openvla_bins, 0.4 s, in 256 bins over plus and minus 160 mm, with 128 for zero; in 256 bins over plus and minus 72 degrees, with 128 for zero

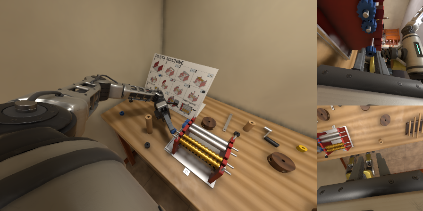R 371 25 56, 0 74 67, 77 43 -48, 31. L 57 104 464, 32 74 -58, -20 -55 -81, 23. Base. Head 40 42. Camera 1322, 0 -74 -67

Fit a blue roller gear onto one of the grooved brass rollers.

128 128 128 128 128 128 72 129 128 131 128 128 128 0 128 128 128 128 128
